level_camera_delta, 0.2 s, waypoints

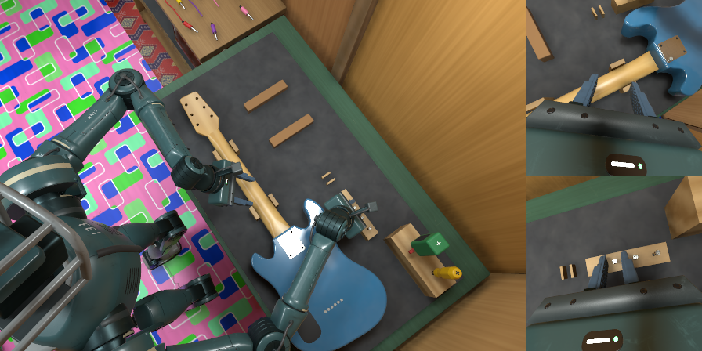R 257 1062 164, 47 82 33, 57 0 -82, 24. L -41 1006 201, 64 77 -5, -7 -1 -100, 56. Base. Camera 1128, 0 97 24, 100 0 0

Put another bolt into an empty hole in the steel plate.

R500500500500500500496 L500500500 B500500500
